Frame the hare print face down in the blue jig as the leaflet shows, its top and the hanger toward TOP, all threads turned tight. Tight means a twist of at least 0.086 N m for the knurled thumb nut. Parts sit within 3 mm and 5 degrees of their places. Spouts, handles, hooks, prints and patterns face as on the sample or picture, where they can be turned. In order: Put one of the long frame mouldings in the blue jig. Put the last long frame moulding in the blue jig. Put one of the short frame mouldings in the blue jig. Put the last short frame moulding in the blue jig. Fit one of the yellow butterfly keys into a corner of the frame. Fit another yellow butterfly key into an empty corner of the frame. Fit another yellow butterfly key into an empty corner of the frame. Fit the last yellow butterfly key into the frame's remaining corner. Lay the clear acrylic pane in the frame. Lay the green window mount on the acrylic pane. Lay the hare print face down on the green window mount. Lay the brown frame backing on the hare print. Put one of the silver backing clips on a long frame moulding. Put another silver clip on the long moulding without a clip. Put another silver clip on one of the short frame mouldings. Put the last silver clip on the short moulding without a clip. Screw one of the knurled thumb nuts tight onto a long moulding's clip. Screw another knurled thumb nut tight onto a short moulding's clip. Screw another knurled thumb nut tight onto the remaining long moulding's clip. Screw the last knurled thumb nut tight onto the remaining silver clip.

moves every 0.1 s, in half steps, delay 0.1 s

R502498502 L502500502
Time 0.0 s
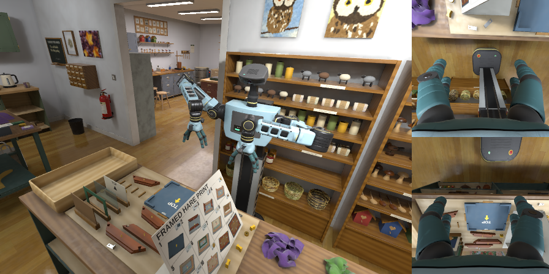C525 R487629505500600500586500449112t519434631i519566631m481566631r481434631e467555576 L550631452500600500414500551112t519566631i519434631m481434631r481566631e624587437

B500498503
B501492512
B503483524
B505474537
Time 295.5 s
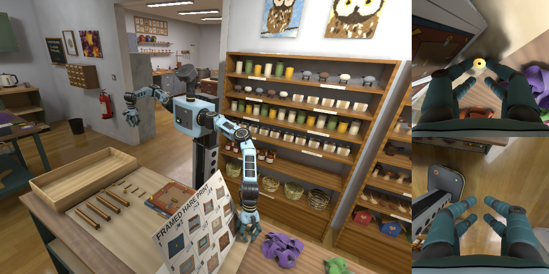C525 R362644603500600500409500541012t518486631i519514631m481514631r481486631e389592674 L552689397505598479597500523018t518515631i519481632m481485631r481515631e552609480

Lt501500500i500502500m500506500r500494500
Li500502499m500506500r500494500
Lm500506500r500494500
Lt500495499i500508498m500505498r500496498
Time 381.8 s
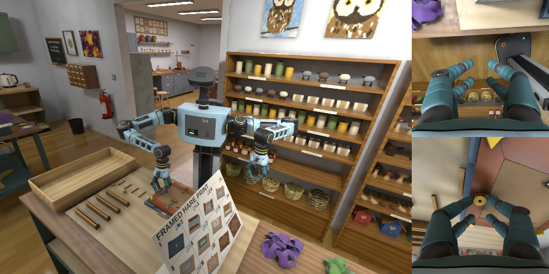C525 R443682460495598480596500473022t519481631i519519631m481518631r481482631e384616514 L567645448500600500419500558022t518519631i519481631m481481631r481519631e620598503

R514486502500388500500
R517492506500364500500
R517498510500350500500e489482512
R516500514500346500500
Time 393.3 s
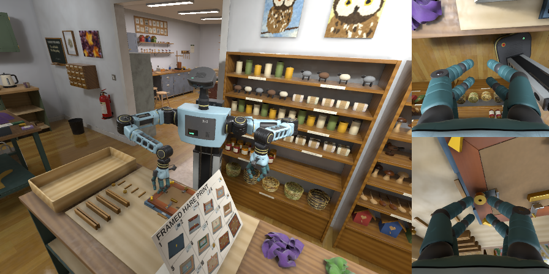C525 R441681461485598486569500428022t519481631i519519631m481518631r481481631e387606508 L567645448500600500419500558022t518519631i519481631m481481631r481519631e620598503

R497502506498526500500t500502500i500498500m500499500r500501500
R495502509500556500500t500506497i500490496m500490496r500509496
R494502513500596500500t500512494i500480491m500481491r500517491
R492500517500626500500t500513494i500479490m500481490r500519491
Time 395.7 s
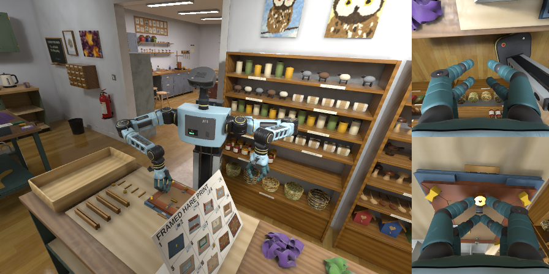C525 R448682462517598488556500583015t518484631i519516630m481506628r481493628e381616518 L567644448500600500418500558022t518519631i519481631m481481631r481519631e620598503

R483500490500656498500m500499499r500501500
R481502494500652500500i499491497
R482500500500634500500
R484500502500608500500
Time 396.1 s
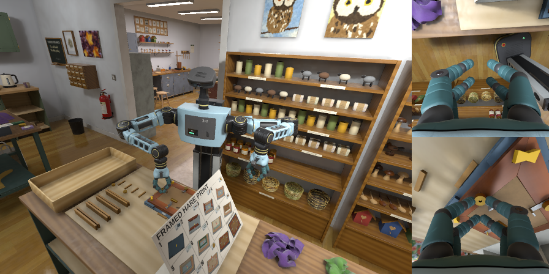C525 R445682460502598479599500511015t518484631i519516631m481507628r481493628e382618517 L567644448500600500419500558022t518519631i519481631m481481631r481519631e620598503

R490500503498570500500r500501499
hold
hold
hold
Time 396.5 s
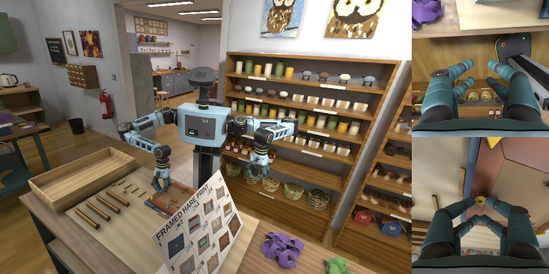C525 R443682460494598480596500472015t518484631i519516631m481507628r481492628e384620515 L567645448500600500419500558022t518519631i519481631m481481631r481519631e620598503

hold
Rt501505498i499492497
Rt500502499i500497499m500499500
Rt500499500i500501500m500501500r500499500
Rt500497500i500503500m500503500r500497500
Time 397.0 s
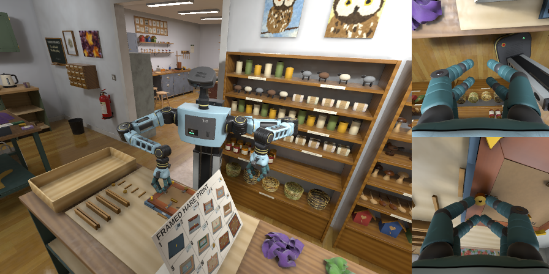C525 R443682460494598480596500471016t518484631i519516631m481507628r481492628e384620515 L567645448500600500419500558022t518519631i519481631m481481631r481519631e620598503

Rm500503500
hold
Rm500505501r500495501
Rm500507502r500494502
Rm500507502r500493502
Rm500506502r500495502
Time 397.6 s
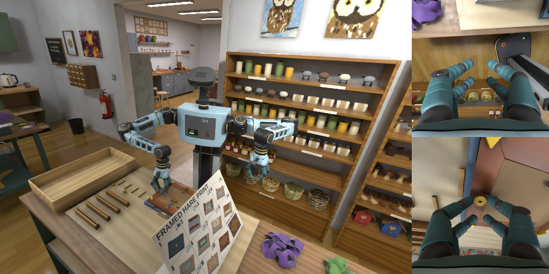C525 R443682460494598480596500471022t518481631i519519631m481514629r481486629e384620515 L567644448500600500419500558022t518519631i519481631m481481631r481519631e620598503

R500498502500496500500
R502492502500474500500m500503501r500498501
R506484499502444500500e491480505
R510486501502406500500e485476512
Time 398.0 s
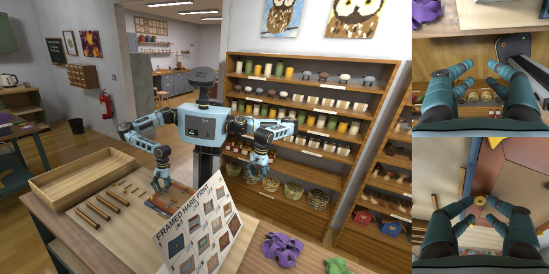C525 R443681460495598479598500478022t518481631i519519631m481518631r481482631e384620515 L567645448500600500419500558022t518519631i519481631m481481631r481519631e620598503

R515490504500374500500e488480514
R517496508500356498500r500499500e488486516
R518498512500348498500e489484512
R514498514500346500500
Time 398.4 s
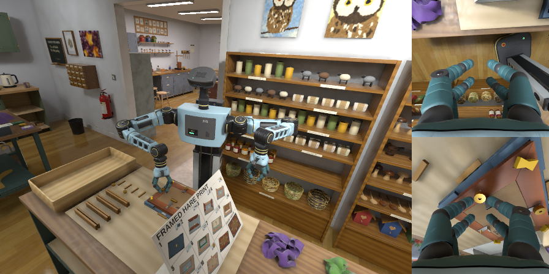C525 R446680460509598482589500545022t518481631i519519631m481519631r481481631e382617517 L567644448500600500419500558022t518519631i519481631m481481631r481519631e620598503

R512498516498346500500
R509500519498346500500
R505500522500344498500
R499498522500344500500
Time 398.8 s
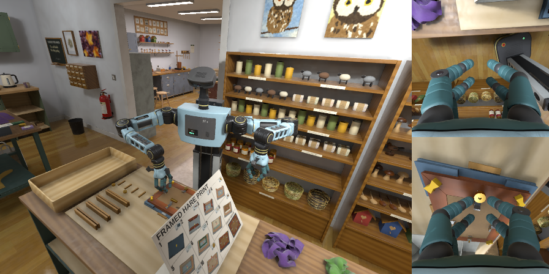C525 R448680463520598495524500597022t518481631i519519631m481519631r481481631e381615517 L567644448500600500419500558022t518519631i519481631m481481631r481519631e620598503

R495498523500344500500
R491498521500346500500
R489500520500346500500e522492467
R484500516500346500500e524490467
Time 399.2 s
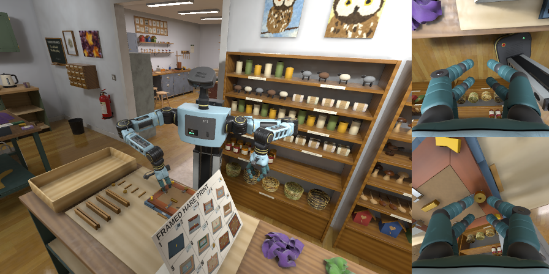C525 R448680467516598513440499580022t518481631i519519631m481519631r481481631e384615513 L567644448500600500419500558022t518519631i519481631m481481631r481519631e620598503

R481500511500344500500e524488467
R479498507500344500500e522488471
R478500503500346500500e519488475
R480502499500346500500e515488480
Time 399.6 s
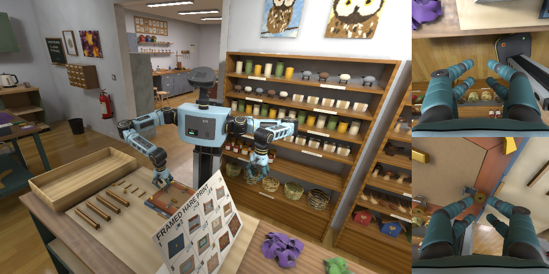C525 R444680468501598521400500505022t518481631i519519631m481519631r481481631e387613508 L567645448500600500419500558022t518519631i519481631m481481631r481519631e620598503

R481504496500350500500e512488484
R485506494500366500500
R489506491500392500500
R493506495500432502500
